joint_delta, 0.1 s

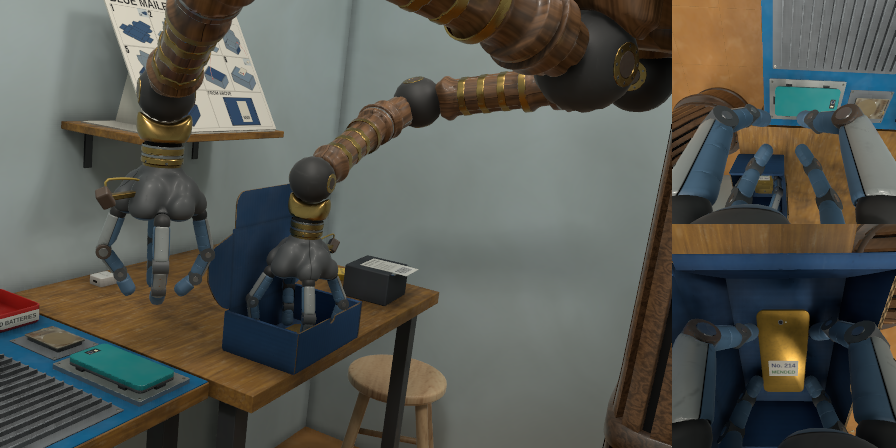R joints 6 79 -110 97 75 -71 -41, 538 143 828, 2 0 -100, -72 69 -1, 100, tips 0 -60 179, 60 0 179, 0 59 179, -59 0 179. L joints 68 104 -116 110 96 -61 -95, 601 447 964, 0 0 -100, 67 74 0, 55, tips 0 38 179, 38 0 179, 0 -37 178, -38 0 179. Torso joints 372. Base. Camera -119 1210 1309, 48 -85 -21, -86 -50 11

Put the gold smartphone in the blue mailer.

R500500500500500500500505t500498500i502500500m499503500r497500500 L500500500500500500500499t500499500i500500500m500500500r499500501 B500500500
